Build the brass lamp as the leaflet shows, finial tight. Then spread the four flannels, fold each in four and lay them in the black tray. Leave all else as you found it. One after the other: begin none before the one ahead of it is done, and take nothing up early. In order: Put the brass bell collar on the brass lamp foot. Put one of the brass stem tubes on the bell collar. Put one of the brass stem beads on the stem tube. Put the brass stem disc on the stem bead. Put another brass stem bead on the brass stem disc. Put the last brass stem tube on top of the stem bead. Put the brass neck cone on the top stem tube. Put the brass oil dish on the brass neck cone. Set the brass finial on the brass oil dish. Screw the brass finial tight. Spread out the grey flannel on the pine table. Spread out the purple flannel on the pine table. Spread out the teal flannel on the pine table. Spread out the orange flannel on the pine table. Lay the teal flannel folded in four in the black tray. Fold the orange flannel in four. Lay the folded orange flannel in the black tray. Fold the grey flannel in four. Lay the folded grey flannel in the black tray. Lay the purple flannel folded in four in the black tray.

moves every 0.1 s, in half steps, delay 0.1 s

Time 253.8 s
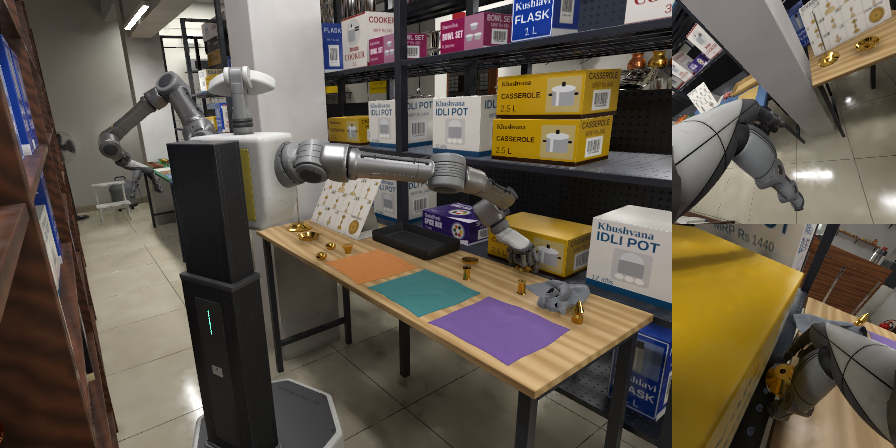C516 R653648589523596514551500414048t511507634i517595635m507547580r489543571e575557551 L297583684500600500445500416104t509510633i525388635m507387635r489387631e339482689

R499502498497502503500
hold
R497498499500500500500
R497498499
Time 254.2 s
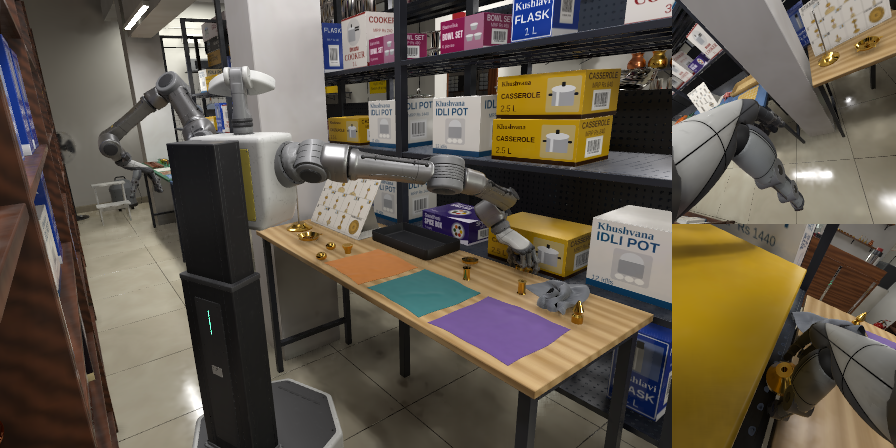C516 R653649589521597512550500413048t511507634i517595635m507547580r489543571e575558552 L297583684500600500445500416104t509510633i525388635m507387635r489387631e339482689

hold
Ri500498500
Rt501503500i500495500
hold
Ri500495500
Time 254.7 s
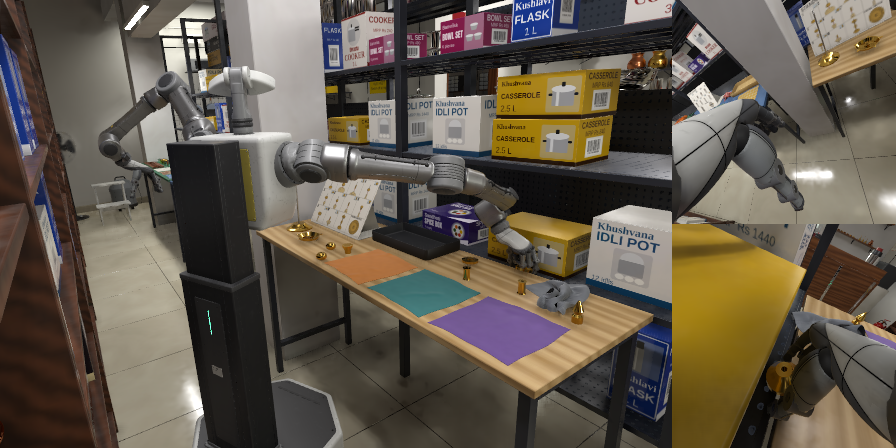C516 R653649589521597512550500413044t512509634i517591635m507547580r489543571e575558552 L297583684500600500445500416104t509510633i525388635m507387635r489387631e339482689

Rt501503500i500495500
Ri500495500
Ri500495500
Rt500502500i499500500
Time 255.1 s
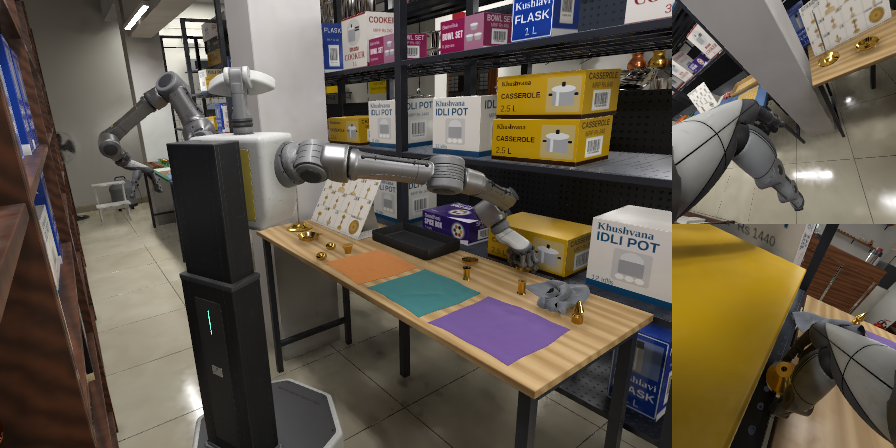C516 R653649589521597512550500413039t512512634i517586636m507547580r489543571e575558552 L297583684500600500445500416104t509510633i525388635m507387635r489387631e339482689

Rt500502500
Rt501502500i500501500
Rt500503500
hold
Rt500503500
hold
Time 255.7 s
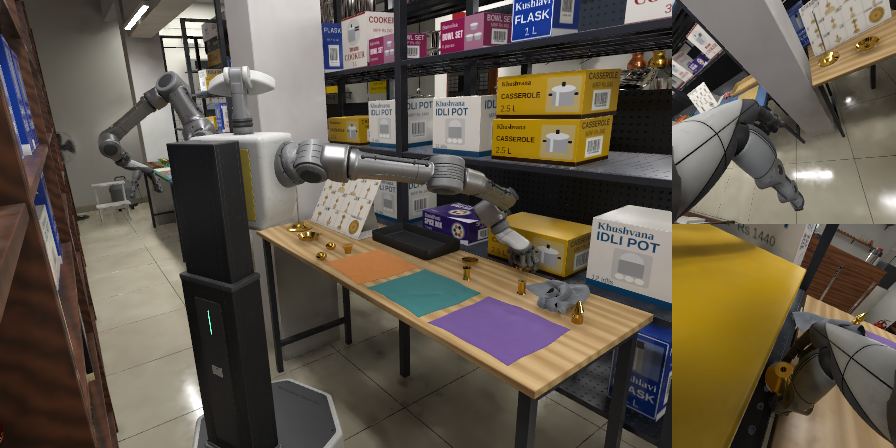C516 R653649589521597512550500413034t513516634i516586636m507547580r489543571e575558552 L297583684500600500445500416104t509510633i525388635m507387635r489387631e339482689

Rt501502500
Rt501502500
Rt501503500
hold
Rt500499500
Rt500506499i500492499m500500499r500500499
Rt501514498i501484498m500500496r500500497
Rt501520496i502479496
Rt501519497i502481497m500500497r500500497
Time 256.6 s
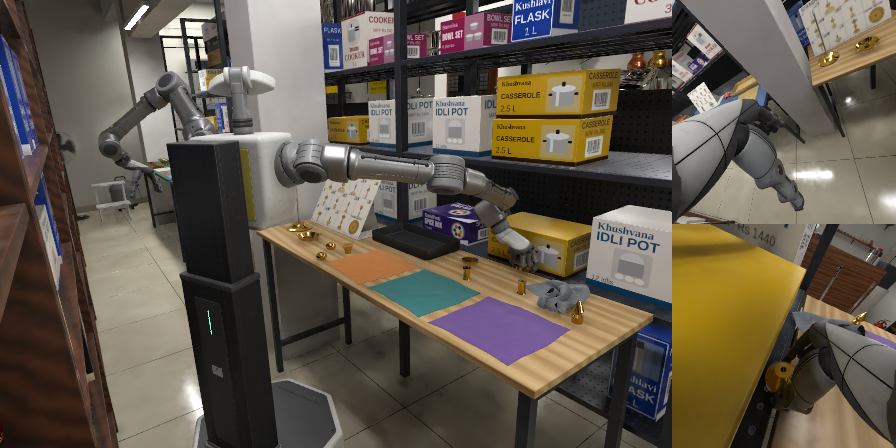C516 R653649589521597512550500413030t513519634i516583635m507547577r489544569e575558552 L297583684500600500445500416104t509510633i525388635m507387635r489387631e339482689

Rt501521496i502480496m500500497r500500497
Rt501520496m500500497r500500497
Rt501520496m500500497r500500497
Rt501520496m500500497r500501497
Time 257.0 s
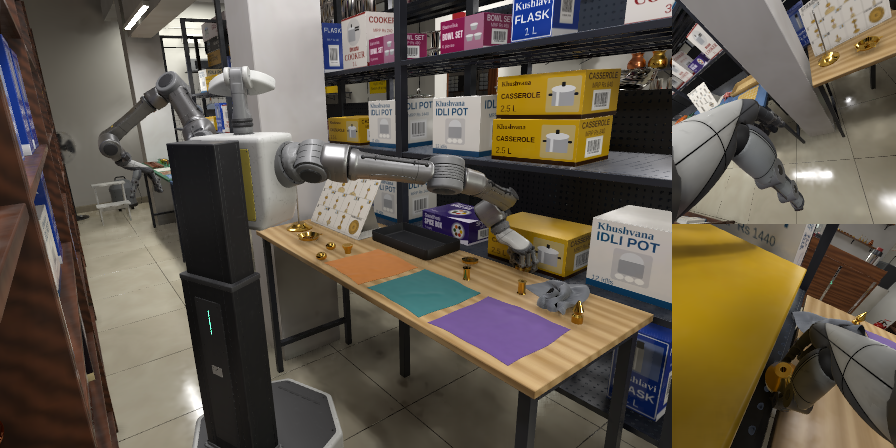C516 R653649589521597512550500413029t514520634i516583635m507547573r489544565e575558552 L297583684500600500445500416104t509510633i525388635m507387635r489387631e339482689

Rt501520496m500500497r500501497
Rt501520496m500500497r500501497
Rt501520496m500500497
Rt501520496m500501498r500501498
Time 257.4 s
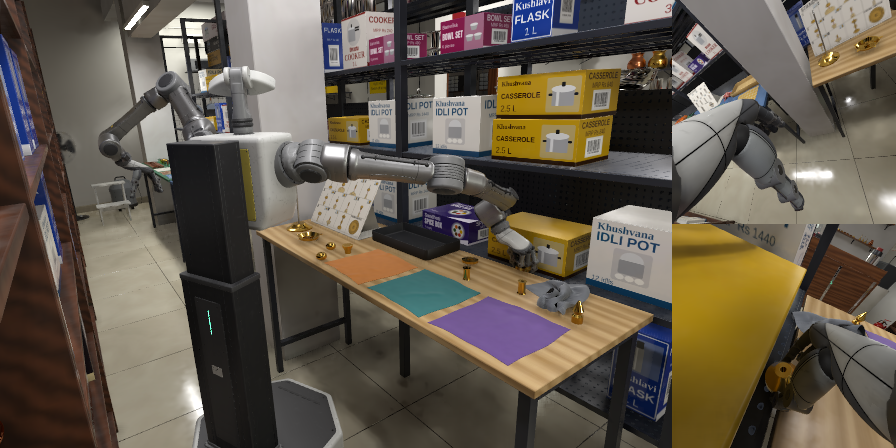C516 R653649589521597512550500413030t514520634i516583635m507547570r489545562e575558552 L297583684500600500445500416104t509510633i525388635m507387635r489387631e339482689

Rt501520496m500501498
Rt501520496r500502499
Rt501520496
Rt501520496
Rt501520496
Rt501520496
Rt501520496
Rt501520496
Rt501520496
R497494499501500497500t501520496
R497490499503500497500t501520496
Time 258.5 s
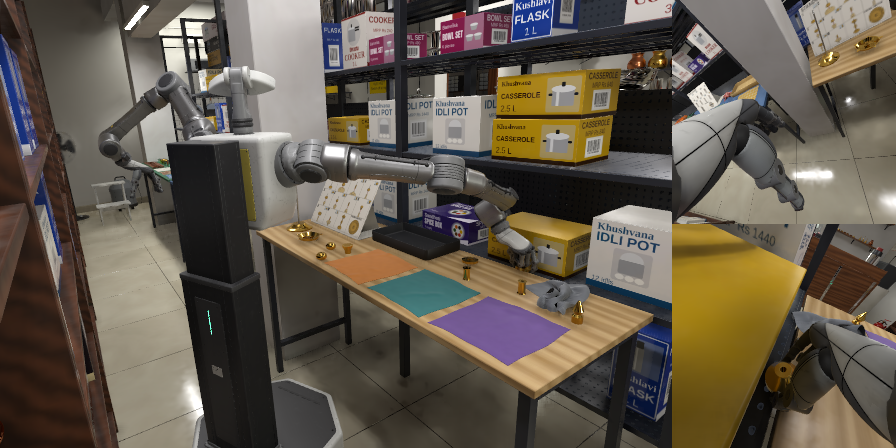C516 R653649589522597512550500413030t514520634i516583635m507548568r489547560e575557552 L297583684500600500445500416104t509510633i525388635m507387635r489387631e339482689

R497484497504500494500t501520496
R493480494505500491500t501520496
R491480493505502491500t501520496
R489482494505500491500t501520496
